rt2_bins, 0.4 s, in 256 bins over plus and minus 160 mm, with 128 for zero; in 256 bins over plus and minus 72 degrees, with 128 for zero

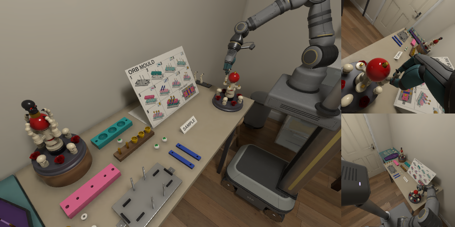R 395 198 984, -1 1 -100, -2 100 1, 1, tips 13 29 104, 14 47 105, 6 38 53. Base. Camera 83 1041 1400, 49 -59 -64, -77 -64 0

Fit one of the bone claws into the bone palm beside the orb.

0 128 128 124 128 128 128 255 128 128 128 128 128 128 128 128 128 128 128 128
